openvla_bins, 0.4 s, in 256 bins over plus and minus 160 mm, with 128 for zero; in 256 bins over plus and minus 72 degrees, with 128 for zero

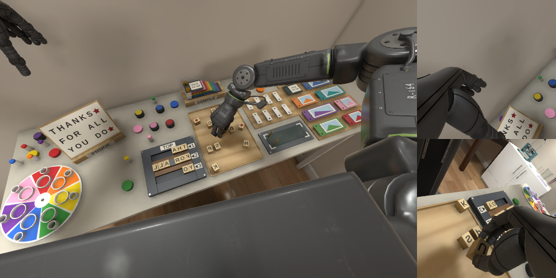R 51 -27 587, 0 48 88, -72 61 -33, 22, tips 12 22 104, 20 56 106, 5 57 105, -8 34 52, -18 34 46. L -346 -167 313, 0 48 88, 22 86 -47, 81, tips 13 10 103, 18 -89 104, 3 -90 105, -11 -90 102, -24 -88 86. Base. Head -13 61. Camera 589, 0 -48 -88

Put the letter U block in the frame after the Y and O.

70 171 105 129 102 80 21 128 128 128 128 128 128 128 128 128 128 128 127 128 128 126 128 128 128 128 128 128 255 128 128 128 128 128 128 128 128 128 128 128 128 128 128 128 128 128 128 128 128
